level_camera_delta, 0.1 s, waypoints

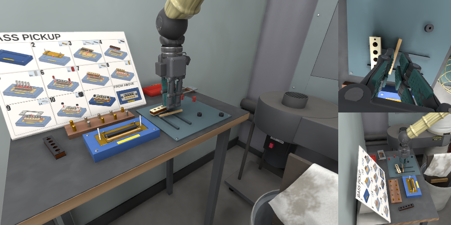R 9 220 531, 1 100 1, 52 0 -85, 14. Camera 274, 0 44 90, 100 -1 0

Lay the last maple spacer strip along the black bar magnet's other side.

R499523499501499501500
